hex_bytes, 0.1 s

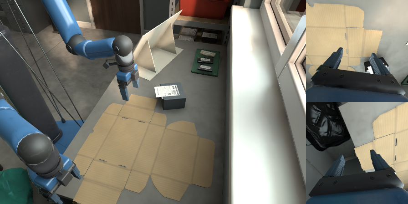R -274 655 264, 7 100 -3, 43 0 90, 79. L -97 605 674, 7 100 -3, 42 -1 91, 83. Base. Camera 738, 0 71 71, 100 0 0

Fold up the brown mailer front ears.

86386B8327F07947A98348E58418977F47937B4776800800800
